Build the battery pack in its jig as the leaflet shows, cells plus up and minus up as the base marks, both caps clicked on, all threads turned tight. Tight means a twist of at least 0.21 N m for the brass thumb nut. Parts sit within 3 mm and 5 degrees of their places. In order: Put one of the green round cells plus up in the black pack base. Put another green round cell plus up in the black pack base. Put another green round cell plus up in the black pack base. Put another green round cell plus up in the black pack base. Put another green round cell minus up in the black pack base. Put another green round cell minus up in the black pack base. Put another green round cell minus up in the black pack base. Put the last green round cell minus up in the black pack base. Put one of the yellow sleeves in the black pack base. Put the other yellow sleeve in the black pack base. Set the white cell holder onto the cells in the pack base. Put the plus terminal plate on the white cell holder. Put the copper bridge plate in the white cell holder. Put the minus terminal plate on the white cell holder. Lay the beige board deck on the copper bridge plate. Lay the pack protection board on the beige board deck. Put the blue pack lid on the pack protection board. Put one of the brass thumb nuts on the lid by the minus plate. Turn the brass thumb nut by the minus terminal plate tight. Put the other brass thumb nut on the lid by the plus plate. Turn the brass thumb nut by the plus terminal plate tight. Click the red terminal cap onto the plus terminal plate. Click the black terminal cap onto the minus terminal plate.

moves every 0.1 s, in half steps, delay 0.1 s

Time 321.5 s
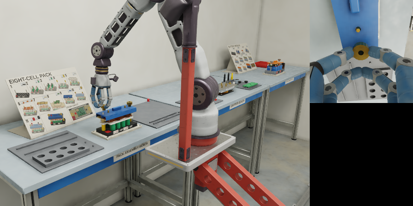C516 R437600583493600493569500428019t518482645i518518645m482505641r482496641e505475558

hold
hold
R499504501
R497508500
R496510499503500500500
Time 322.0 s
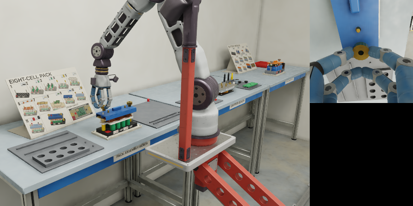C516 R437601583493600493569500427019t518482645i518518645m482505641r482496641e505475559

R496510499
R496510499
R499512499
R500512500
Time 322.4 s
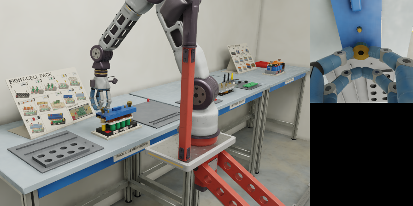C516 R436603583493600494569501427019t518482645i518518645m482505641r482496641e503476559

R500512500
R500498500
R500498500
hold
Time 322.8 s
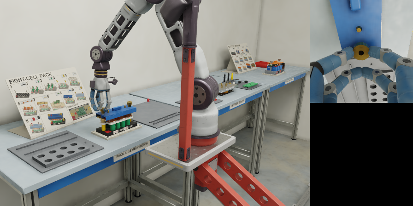C516 R436604583493600495569501427019t518482645i518518646m482505641r482496641e503476559

hold
hold
hold
hold
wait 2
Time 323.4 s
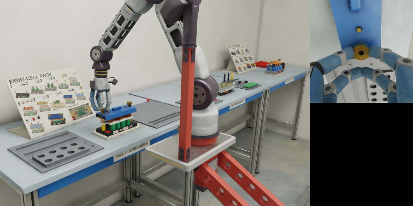C516 R436604583493600494569501427019t518482645i518518645m482505641r482496641e503476559

R499500504501528501500
R496500510501560501500
R494500514500588500500
R496500516500602500500
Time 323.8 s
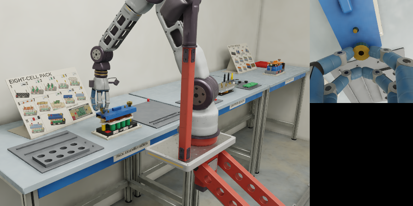C516 R435604584491600497547501411019t518483645i518518645m482505641r482496641e503476559

R499500518500610500500
R503500517500612500500
R506500517500612500500
R510500516501612501500
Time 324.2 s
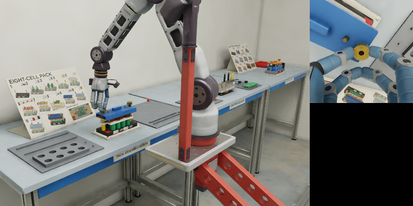C516 R435604587491600503471500404019t518483645i518518646m482505641r482496641e503476559

R514500514503614500500
R514500511501614499500
R517500509500614500500
R518500504501616501500
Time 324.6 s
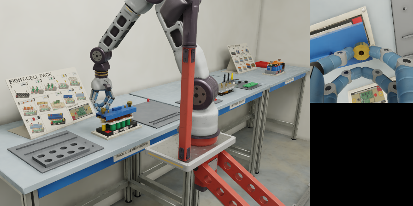C516 R438604590496600509410500455019t518483645i518518646m482505641r482496641e503476558

R518500501503616500500i499461478m500476486
R518500499501620499500
R517500494500622500500
R516500490500624500500i499461478
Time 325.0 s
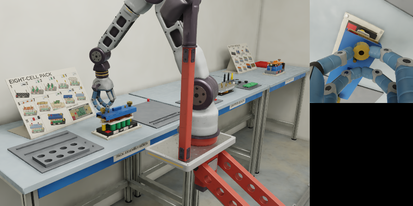C516 R442604590504599510407500538019t518483645i518518646m482505641r482495641e502476558

R514500486501624499500i499461478
R510500484501624499500i499461478
R506500483500622500500i499461478
R501500482500622500500i499461478
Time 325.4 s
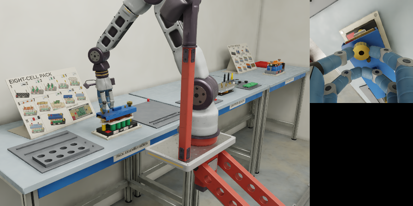C516 R444604587510599504471499596019t518483645i518518646m482505641r482495641e501477559

R497500483500624500500i499461478
R494500483500624500500i499461478
R490500484500624500500i499461478
R487500487500622500500i499461478
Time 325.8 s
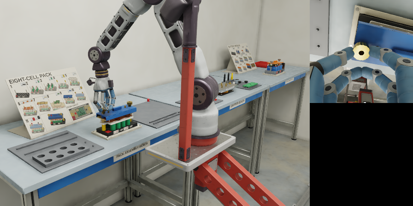C516 R443604583509599495555500583019t518483645i518518646m482505641r482495641e501477559

R484500490500620500500i498461478
R483500494500616500500i498461478
R483500497501608501500t500517493i499474489m500485492r500515492
R486500500501592501500t500503499i500495499m500497499r500503499
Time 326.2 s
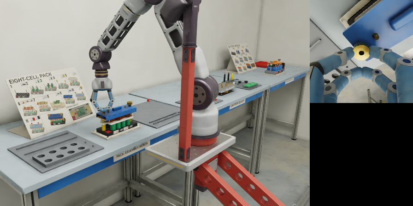C516 R440604582502599490599500513019t518483645i518518646m482505641r482495641e501477560

R489500503500570500500t500499500i500499500m500501500r500499500
R494502503500536500500i500500499
Rt500499499i500500499
Rt500499500m500500499r500500499
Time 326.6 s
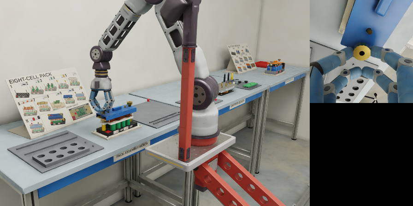C516 R438604582497600490596500473024t518481645i518521646m482507642r482493642e502477560

R500500500500500500500t500496500i500502500m500503500r500497500
Rt500494501i500504501m500511503r500489503
Ri500505501m500514504r500486504
Ri500503500m500513504r500487504
Rt500500501i500501500m500509503r500491503
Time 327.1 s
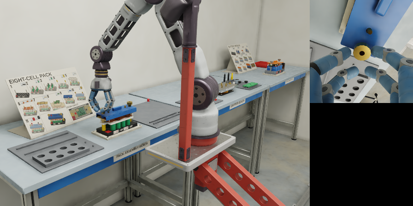C516 R438604582497600491596500473032t518476646i518524647m482515644r482485644e502476560

hold
hold
Rt501500500r500498500
Rm500501500
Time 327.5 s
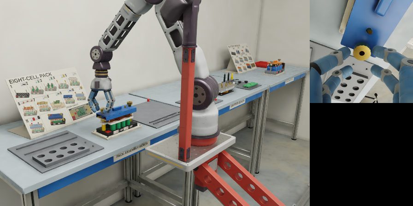C516 R438604582497600491596500473034t518476647i518525647m482524647r482476647e502476560

hold
R500500500500496500500
R503500497500474500500
R507500496497448500500
R511500497497422500500
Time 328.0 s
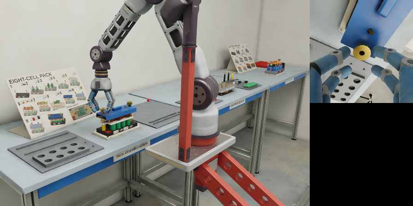C516 R439604582498599490599500485034t519475647i518525647m482525647r482475647e502476560

R513500501500404500500
R514500503500392500500
R514500506500388500500
R513500510500386500500
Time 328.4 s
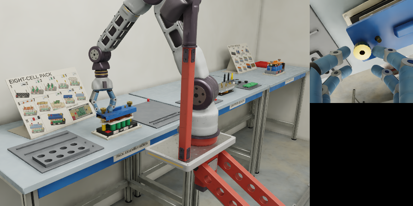C516 R442604582506599491585500552034t519475647i518525647m482525647r482475647e501477560

R513500513499384501500
R510500516499384501500
R506500517500384500500
R500500517500384500500
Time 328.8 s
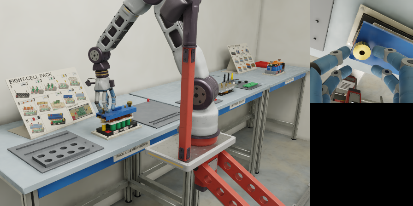C516 R444604585510599498520501598034t519475647i518525647m482525647r482475647e501477559

R497500517500384500500
R496498516500384500500
R491500514500384500500
R489500511500384500500
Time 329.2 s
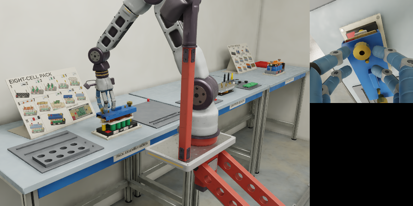C516 R443604588508599506440500580034t519475647i518525647m482525647r482475647e501477559

R487500510500384500500
R484500507499382501500
R483502503497382500500
R483500500500384500500
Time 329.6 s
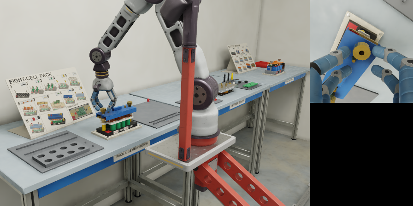C516 R440604590501600510400500509034t519475647i518525647m482525647r482475647e502476558

R483500497500384500500
R486500494500386500500
R487500490499388501500t500501500i500499500m500499500r500501500
R489498489499392501500t500504500i500496500m500495500r500505500
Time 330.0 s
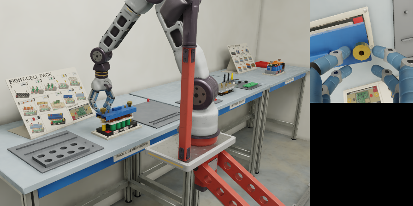C516 R437604589493599508426500433034t519475647i518525647m482525647r482475647e503476558

R492500489500394500500t500505500i500495500
R496500487500406500500t500505500i500495500m500495500r500505500
R497500489499422501500t500505500i500495500m500495500r500505500
R499500496499472501500t500502499i500497499m500497499r500503499
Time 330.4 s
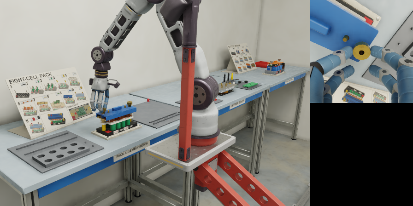C516 R435604587490599501487500401025t519480647i518521647m482520647r482480647e503476559

R501500504500530500500t500511496i500483494m500484494r500516494
R503500508501572499500t499519491i500471487m500473487r500526487
R504500513501594499500t500520491i500471486m500475487r500525487
R508500514500606500500t500519492i500473488m500485493r500514493
